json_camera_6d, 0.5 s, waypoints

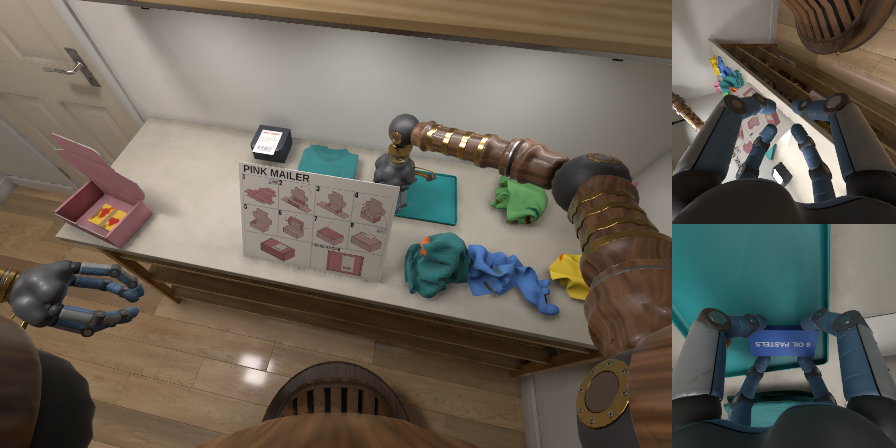R 179 -97 1044, 0 53 85, -92 32 -20, 73, tips 0 -47 179, 45 0 179, -1 46 179, -45 0 179. L -439 170 652, 74 33 58, -44 89 7, 39, tips 0 29 179, 29 0 179, 0 -29 179, -29 0 179. Base. Head 0 58. Camera 1679, 0 -53 -85
{"right": {"position": [0.179, -0.097, 1.044], "rotation": [0.380, 0.786, -0.487, -0.925, 0.323, -0.200], "gripper": 0.073, "thumb": [0.000, -0.047, 0.179], "index": [0.045, 0.000, 0.179], "middle": [-0.001, 0.046, 0.179], "ring": [-0.045, 0.000, 0.179]}, "left": {"position": [-0.439, 0.170, 0.652], "rotation": [0.498, 0.309, -0.810, -0.445, 0.893, 0.066], "gripper": 0.039, "thumb": [0.000, 0.029, 0.179], "index": [0.029, 0.000, 0.179], "middle": [0.000, -0.029, 0.179], "ring": [-0.029, 0.000, 0.179]}, "base": [0.000, 0.000, 0.000], "head": [-0.001, 1.011]}

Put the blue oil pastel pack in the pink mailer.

{"right": {"position": [0.179, -0.097, 1.044], "rotation": [0.380, 0.786, -0.487, -0.925, 0.323, -0.200], "gripper": 0.053, "thumb": [0.000, -0.038, 0.176], "index": [0.033, 0.000, 0.174], "middle": [0.001, 0.033, 0.175], "ring": [-0.032, -0.002, 0.175]}, "left": {"position": [-0.439, 0.170, 0.653], "rotation": [0.499, 0.309, -0.810, -0.445, 0.893, 0.066], "gripper": 0.039, "thumb": [0.000, 0.029, 0.179], "index": [0.029, 0.000, 0.179], "middle": [0.000, -0.030, 0.179], "ring": [-0.029, 0.000, 0.179]}, "base": [0.000, 0.000, 0.000], "head": [0.000, 1.012]}
